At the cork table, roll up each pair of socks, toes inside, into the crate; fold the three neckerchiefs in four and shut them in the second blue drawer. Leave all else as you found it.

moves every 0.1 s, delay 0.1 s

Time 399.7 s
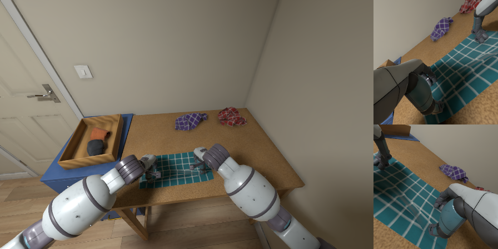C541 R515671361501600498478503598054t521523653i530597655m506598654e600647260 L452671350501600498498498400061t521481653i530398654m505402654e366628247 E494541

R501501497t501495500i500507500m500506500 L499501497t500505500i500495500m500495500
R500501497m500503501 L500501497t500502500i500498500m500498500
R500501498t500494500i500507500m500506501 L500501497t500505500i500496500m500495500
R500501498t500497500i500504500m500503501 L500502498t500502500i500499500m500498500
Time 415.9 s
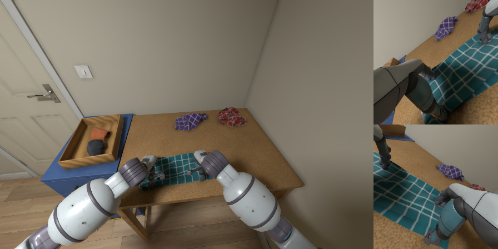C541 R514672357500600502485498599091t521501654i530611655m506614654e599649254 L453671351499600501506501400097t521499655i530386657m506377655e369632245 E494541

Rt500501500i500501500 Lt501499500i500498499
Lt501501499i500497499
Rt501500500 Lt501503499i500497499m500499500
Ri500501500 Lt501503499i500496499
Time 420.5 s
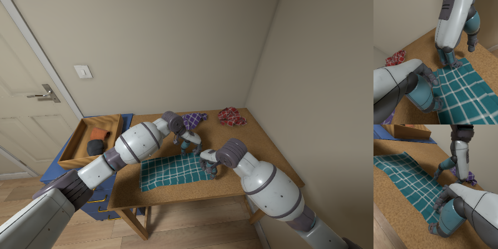C541 R524662347506599487458515590043t521526653i530590654m506590654e613640258 L503662378487599496405486473044t522474653i530410654m506410654e401616301 E494541

R495510502502510501500 L508511499
R497512502501508500500 L506512499
R499513501501505500500 L503512500500500500500
R500512500 L501511501
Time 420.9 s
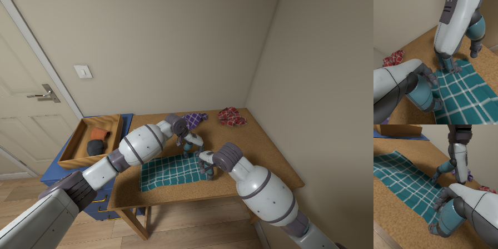C541 R522666348503599488469513594043t521526653i530590654m506590654e608644255 L506666378487599496405486473044t522474653i530410654m506410654e404617301 E494541

R499509499 L500509500
R500504500
hold
hold
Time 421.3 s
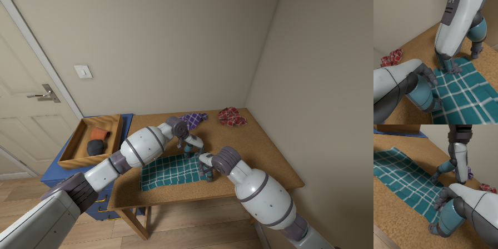C541 R521669348503599488470512595043t521526653i530590654m506590654e608645253 L507669378487599496405486473043t522474653i530410654m506411654e405618300 E494541

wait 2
Lm499499501
R500501500
R500502500 L500502500
R500502500 Lm500498501
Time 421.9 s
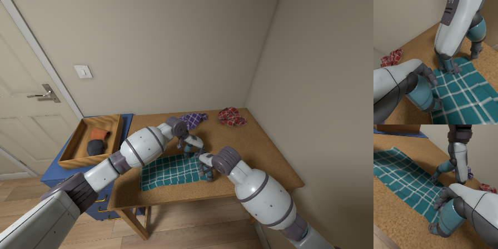C541 R522670348503599489470512595043t521526653i530590654m506590654e608645253 L507669378487599496405486473043t522474653i530410654m505411654e405618300 E494541

R500502500
R500502500
R500503500
hold
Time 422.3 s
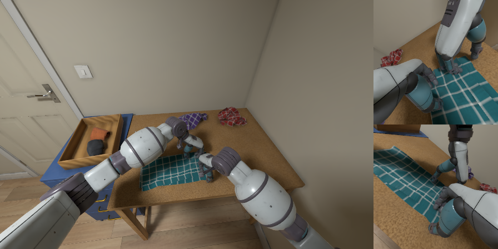C541 R522670348503599489470512595043t521526653i530590654m506590654e608645253 L507669378487599496405486473043t522474653i530410654m506411655e405618300 E494541

R500502500
Lm500497501
hold
R500502499 Lm500497500
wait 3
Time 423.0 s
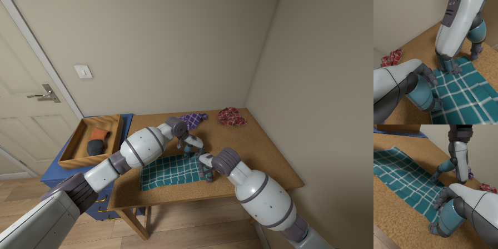C541 R522670348503599489470511595043t521526653i530590654m506590654e608645253 L507669378487599496405486473044t522474653i530410654m506410654e404619300 E494541

R500502498i501500501 L500501501
R501502495
R501502492
R501502490 L500501502
R501502490 Li501500500m500499501
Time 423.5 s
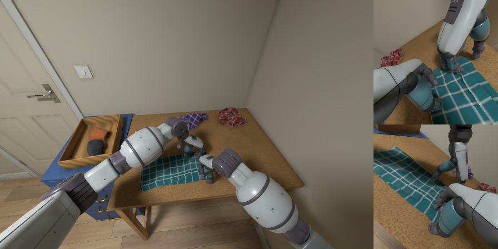C541 R522670346503599489470511595044t521526653i530591655m506590654e609645251 L507669378487599496405486473044t522474653i530410654m506409654e405618300 E494541

R502501490 L500502502
R502501490i500497499
R501501490 L499501502
R501501491
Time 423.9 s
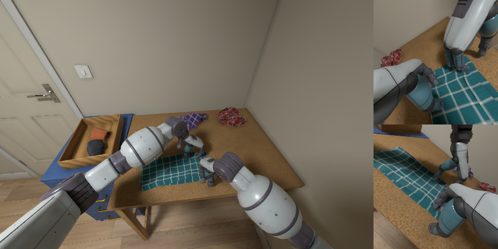C541 R522670342503599489470511595044t521526653i530592655m506590654e610645249 L507669378487599496405487473043t522474653i531410654m506410654e405618301 E494541

R502501491i499497499
R502500491 L500502502i499500500
R501500491i499500500
R500501491i500501500 L500501502
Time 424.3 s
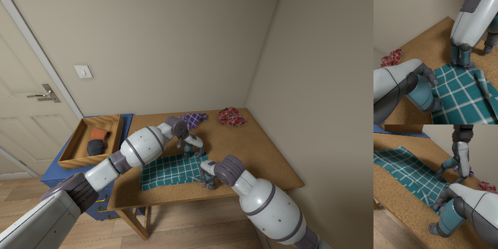C541 R523670338503599489470512595042t521526653i530588654m506590654e612644246 L507669379487599496405487473043t522474653i530410654m506410655e405618301 E494541

R501502491
R501502491 L499502502
R501502491
R501502492
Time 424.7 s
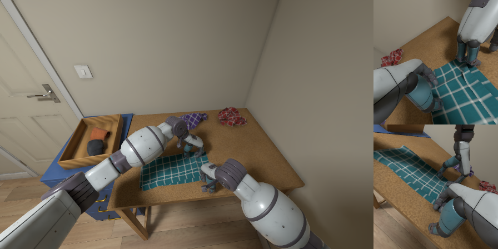C541 R523671334503599489470512595043t521526653i530589654m506590654e613644243 L507669379487599496405487473044t522474653i530410654m506410655e405618301 E494541

Ri500500501
hold
hold
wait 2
R503491500501501499500
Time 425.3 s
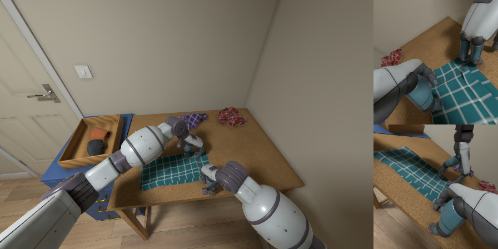C541 R523671333503599489470511595043t521526653i530590655m506590654e614644241 L507669379487599496405487473044t522474653i530410654m506410655e405618301 E494541

R507480499502502500500
R513475496506504501500
R518481492509506502500
R514489493507505501500 Li501499501m499498501
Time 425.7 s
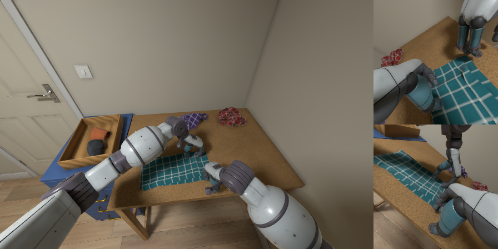C541 R527663332502600495474506596043t521526653i530590655m506590654e616643239 L507669379487599496405487473044t522474653i530410654m506410655e405618301 E494541

hold
Lm499498500
hold
R500501500 Li500499500m500499500
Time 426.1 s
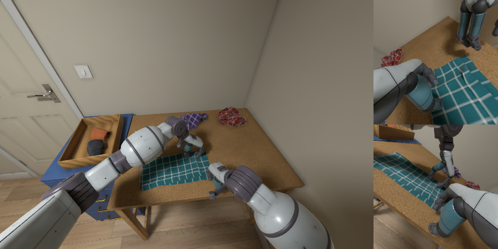C541 R529661331501600499478501597043t521526653i530590655m506590654e619641234 L507669379487599496405487473044t522474653i531410655m505409655e405618301 E494541

hold
L500502501i499499500
hold
hold
Li500499500m499500500
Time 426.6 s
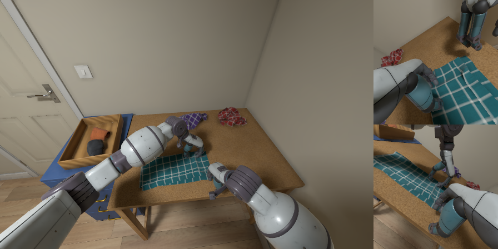C541 R529661331501600499477501597043t521526653i530590655m506590654e619641234 L507669379487599496405487473044t522474653i530410655m506409655e405618301 E494541

Li500499499m499500500
Lm500500499
L499501501m501500500
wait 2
L500501498i500500501
L500501495i500501501
L500502492
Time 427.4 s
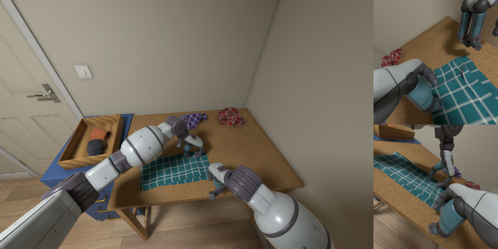C541 R529661331501600499477501597043t521526653i530590655m506590654e619641234 L507669379487599496405486473044t522474653i530409654m506410654e405618301 E494541

L501502491
L501502490
L501501490
L501501490i500499500
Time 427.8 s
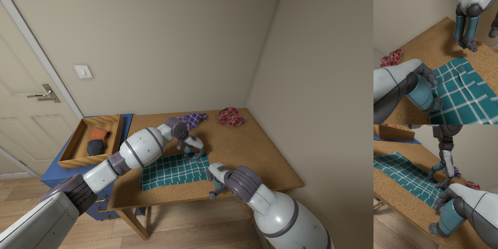C541 R529661331501600499477501597043t521526653i530590655m506590654e619641234 L507669376487599496405487473043t522474653i530411655m506410654e404619299 E494541

L501501491
L501501491
L501501491
L501501491
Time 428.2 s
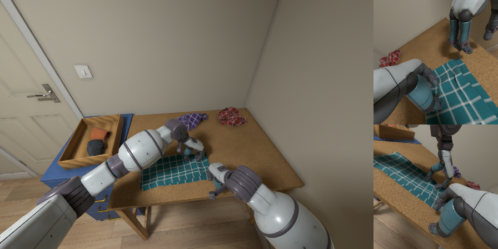C541 R529661331501600499477501597043t521526653i530590655m506590654e619641234 L507669372487599496405486473044t522474653i529411655m506410654e402620298 E494541

L500501491i501499500
L500501491
L501501490i501499500
L501501490
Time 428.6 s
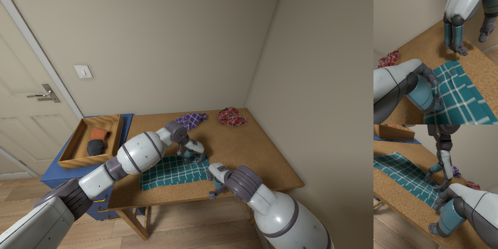C541 R529661331501600499477501597043t521526653i530590655m506590654e619641234 L507669369487599496405486473044t522474653i530410655m506410654e401621296 E494541

L501501491i500499500
L501501493
hold
hold
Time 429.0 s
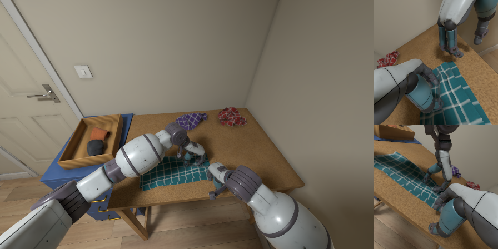C541 R529661331501600499477501597043t521526653i530590655m506590654e619641234 L507669366487599496405486473044t522474653i530410654m506410654e400622295 E494541

hold
R500498500 L499490500
R500496500 L497479500
R500493501 L494473500500497500500
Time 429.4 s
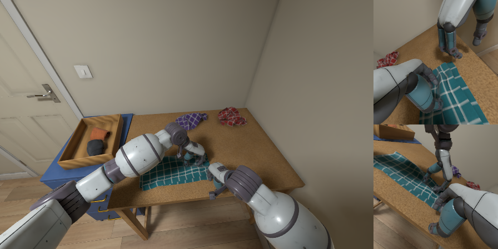C541 R529661330501600499477501597043t521526653i530590655m506590654e619641234 L507667365487599496405486473044t522474653i530410654m506410654e399621294 E494541

R500493502500501500500 L490478500500493499500
R499494506500502500500 L485485500501488499500i500501500
R499494510500502500500 L479489501501486498500
R498494515500502500500 L473492502501485498500
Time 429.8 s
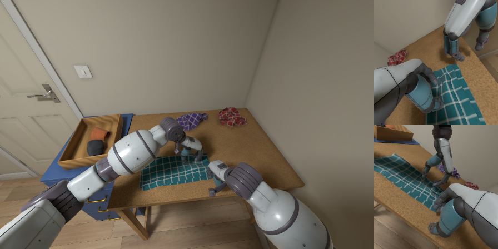C541 R529658332501600499479501598043t521526653i530590655m506590654e618642236 L502659365488599496408488462044t522474653i530410654m506410654e395619294 E494541

R498494518500502500500 L469493503501484498500
R497494521501502500500 L466494503501484498500
R498495523501502500500 L465495503501484498500
R497496524500502500500 L464496503502485499500
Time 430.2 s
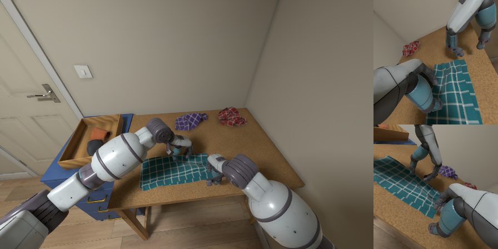C541 R528656340500600500482500598043t521526653i530590655m506590654e614643242 L490656366493600495419491442044t522474653i530410654m506410654e386620286 E494541

R497497523500502501500 L465498502502485499500
R497498523501502501500 L467498502502484499500
R498499521501502500500 L469499501501484498500
R498499520 L472500500501484499500
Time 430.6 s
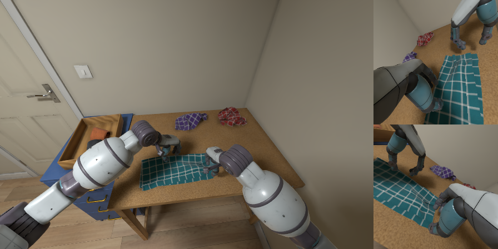C541 R527655349499600500484500599043t521526653i530590655m506590654e610645249 L476655368496600496434494425044t522474653i530410654m506410654e377620277 E494541

R498501519 L473501500501485500500
R497502519 L474502499501485500500
R497503519 L474502500501484500500e488500484
R496502519 L475503499501484500500
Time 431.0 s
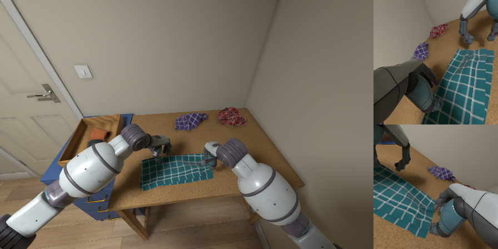C541 R526655357500600500485500599043t521526653i530590655m506590654e606645255 L465655368498600496451496413044t522474653i530410654m506410654e371621270 E494541

R496503518e495498514 L475503500501484500500
R496504519 L475504499501485500500
R496505519 L476505499501485500500
R495506519 L476506499502484501500
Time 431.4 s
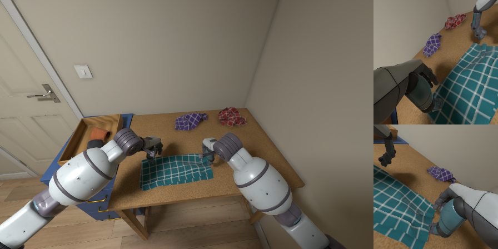C541 R525657365500600500485500599043t521526653i530590655m506590654e604644261 L454656368500600497472497404044t522474653i530410654m506410654e367622263 E494541

R495506519 L476507499502484501500
R495507519 L477507498501484500500
R495507519 L478507498501485500500
R496507515 L483507498501488500500
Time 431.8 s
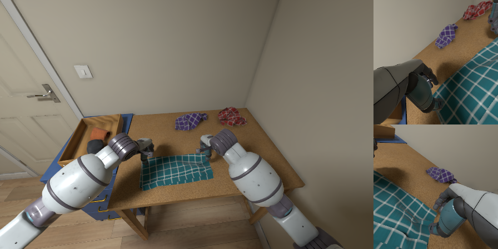C541 R523659373500600500485500599043t521526653i530590655m506590654e600645266 L445659367501600499495499400044t522474653i530410654m506410654e366624257 E494541

R497505511 L488505499501491501500
L494503499
hold
L500500500500500500500
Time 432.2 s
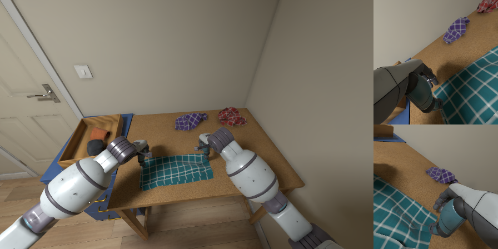C541 R522661377500600500485500599043t521526653i530590655m506590654e598645269 L440661367500600500505500400044t522474653i530410654m506410654e366625253 E494541

hold
R500501500 Lm500501500
R500503500 L501503500
R500506501t500501500i500499499m500499500 L501506500t500499500i500501500
R499509501 L502509500t500496500i500502500
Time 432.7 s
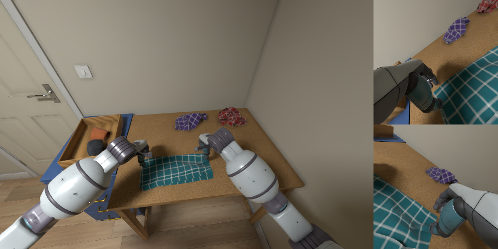C541 R522661377500600500485500599043t521526653i530590655m506590654e598645269 L440661367500600500505500400043t522474653i530410654m506410654e366625254 E494541

R499511501500501500500i500498500 L502510500500499500500t500498500i500501500m500501500
R499512500t500502500i500498500 L502511500t500497500i500501500
R499512500t500506499i500496500m500499500 L501511500t500495499i500503500m500503500
R499511501t500501500i500499500m500500501 L501511500500499500500t499499500i499500500m499500500
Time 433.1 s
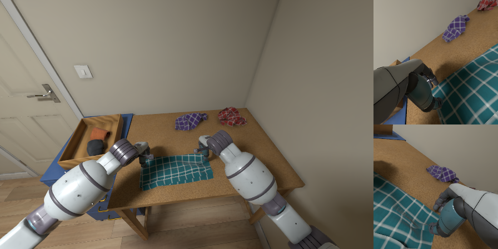C541 R521665377500600500486500599041t522527653i530588655m506589654e597646267 L441665367500600500506500400040t522472653i530412654m506411654e367627253 E494541

R500511501500501500500t500504500i500497500m500498500 L501511500i500501500m500501500e501501499
R500509501t500499500i500501500m500499500 L501509500
R500507500t500499500m500498499 L500505501m500501500
Rm500499500 Lt500501500
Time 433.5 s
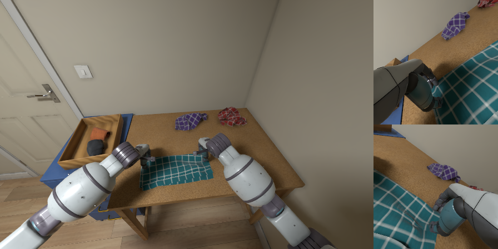C541 R521670377500600500487500599035t522531653i530585654m506588655e596647266 L441669367500600500507500400037t521470653i530413654m506412654e368628252 E494541

R500502500
L500501500
hold
hold
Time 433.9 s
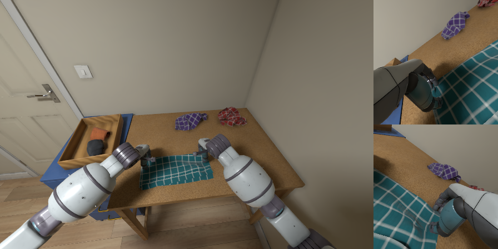C541 R521671377500600500487500599037t521529653i530587654m506587654e596647266 L442670367500600500507500400037t521471653i530413654m506413654e368628252 E494541

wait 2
R500502500 L500501500
R500503500 L500502500
R500504500 L500503500
R500504500
Li500499501
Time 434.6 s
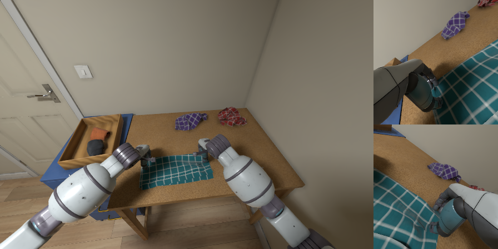C541 R521671378500600500487500599037t521529653i530587654m506587654e596647266 L442671367500600500507500400037t521471653i530413654m506413654e368628252 E494541

Rt500500501
R500503500
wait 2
Rt500499500
L500502501i499500499
Rt501498500
Rt500501500i500498500m500498500 Lt500499500i500502500
R500503501t501505500 L500502502t501495500i500505500m500501500
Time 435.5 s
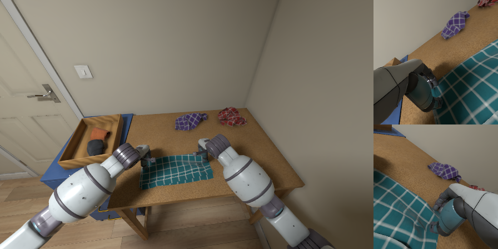C541 R521671378500600500487500599037t521530653i530587654m506587654e596647266 L442671367500600500507500400037t521471653i529414654m506413654e368628252 E494541

R500503502t501512498i500493499m500496499 L500503503t501488497i500509498m500504499
R500503503t502521495i500488497m500494498 L500503503t502478495i500514496m500507498
R500503504t503526492i500485496m500492497 L500502503t502475493i500515496m500508498
R500502504t502520494i500488497m500493498 L500501503i500511497m500507498
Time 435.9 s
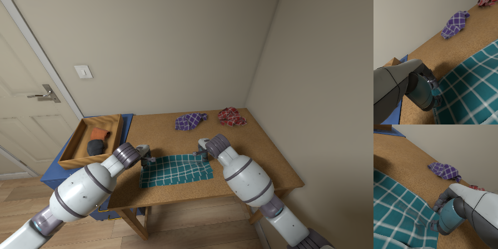C541 R521671378500600500487500599022t522539652i530580653m506583654e596647266 L442671368500600499507499400021t522461651i529422653m506417653e369628253 E494541

R500501503i500492498m500494499 L500501503t501489496i500508498m500506499
R500501502t500507499i500494499m500496500 L500502502t501492498i500507499m500505500
R500502502t500508498i500493498m500496500 L500502502m500504500
R499503502t500509497i500492497m500496499 L500503502t501490497i500509498m500504500
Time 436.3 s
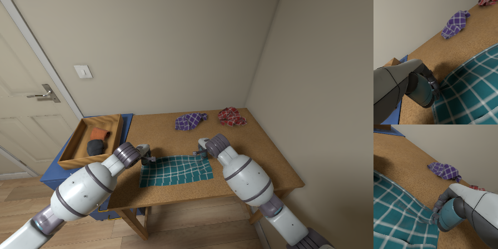C541 R521672379500600500487500599000t523553648i530572652m506575652e595647266 L441672369500600500507500400001t523448648i529429651m506425652e369629253 E494541

R499504503t501510496i500490497m500495499 L500504503t501488496i500511497m500504499
R499504503 L499504503
R499504503m501495499 L499504503t501487495i500511496m500503499
R499504504t501512496i499490497 L499504503t500486495i499512496m500503500
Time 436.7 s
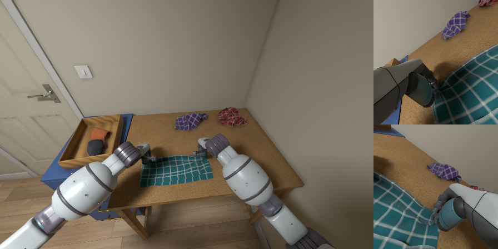C541 R521672380500600501487499599000t523553649i530571652m506573652e595647267 L441671370500600500507500400000t524449649i530430653m506429651e369629254 E494541

Rm501495499 L499504503
R500503504i499490497 L499504504
R500503504t501514495i500489496m500495498 Lt501485495i500513496m500502500
Rm500495498 L499503502i500514495
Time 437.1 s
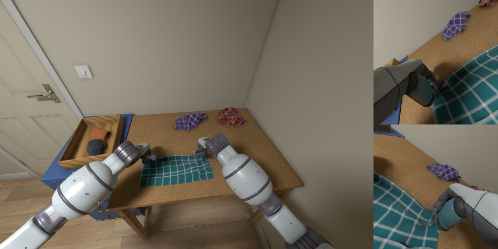C541 R520672381500600501487499599000t523553649i529571653m506572653e595647268 L441671371501600500507500400000t523449650i529430653m506432651e370629255 E494541

Lt501484494
Rm500494498 Lt501483494i500515495m501502500
Ri499488496
hold
Rt501515495 Lt501482493i499515494m500503499
Lt501481493i499515494
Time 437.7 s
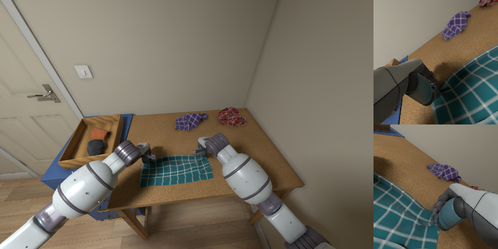C541 R520672381500600501487499599000t523553650i529571653m506571653e594647268 L441671371501600500507500400000t523448651i531432654m506433652e370629255 E494541

Rt501516494i500488495 Lm500504499
Ri500487495m500494497 Li498516494
R500503501 Lm500504498
R500498501 L499499500t502481492
R500492501 L499493500t503480492i500517493m500505498
R499483501t501516494 L499486500500499501500t503480492
